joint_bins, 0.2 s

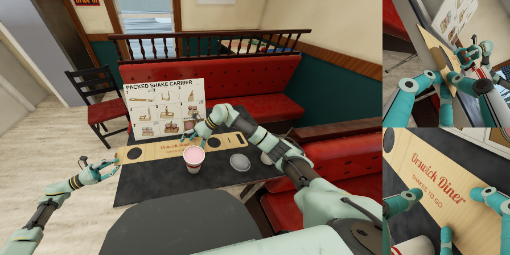R joints 51 33 -52 91 -120 90 -74, 522 -75 31, 0 64 -77, 0 -77 -64, 75, tips 0 -46 146, 40 23 146, -39 23 147. L joints 13 42 -14 65 -64 87 -131, 489 295 -2, 42 -91 3, 0 3 100, 5, tips 0 9 148, 10 -6 147, -9 -6 148. Torso joints 349. Base. Camera 105 -13 566, 70 -12 -71, -17 -99 0

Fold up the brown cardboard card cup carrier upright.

128 128 128 128 128 128 128 137 128 128 128 128 128 128 128 128 128 128 128 128 128 128 128 128 0 128 124 125 123 131 124 133 132 123 128 128 128 128
